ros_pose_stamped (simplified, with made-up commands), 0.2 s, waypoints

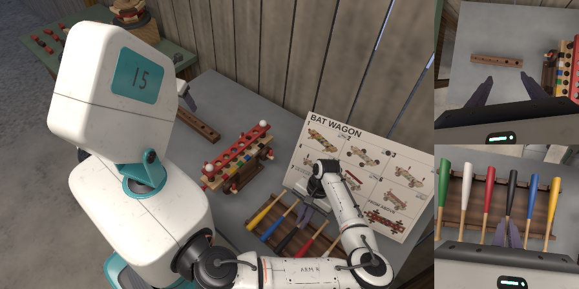R 418 -244 35, -26 0 -97, 1 100 0, 9. L 424 332 241, 33 8 -94, 25 -97 0, 80. Base. Camera -34 -402 987, 41 50 -76, 71 -70 -9
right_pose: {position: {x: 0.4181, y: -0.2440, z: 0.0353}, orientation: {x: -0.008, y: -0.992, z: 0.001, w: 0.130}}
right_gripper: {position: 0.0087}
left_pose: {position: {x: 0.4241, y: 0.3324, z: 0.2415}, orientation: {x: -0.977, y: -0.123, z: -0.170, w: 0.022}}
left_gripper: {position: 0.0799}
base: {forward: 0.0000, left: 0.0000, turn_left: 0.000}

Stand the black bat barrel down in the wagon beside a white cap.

right_pose: {position: {x: 0.4197, y: -0.2415, z: 0.0534}, orientation: {x: -0.005, y: -0.992, z: -0.002, w: 0.124}}
right_gripper: {position: 0.0000}
left_pose: {position: {x: 0.4241, y: 0.3324, z: 0.2415}, orientation: {x: -0.977, y: -0.123, z: -0.170, w: 0.021}}
base: {forward: -0.0002, left: 0.0000, turn_left: 0.000}
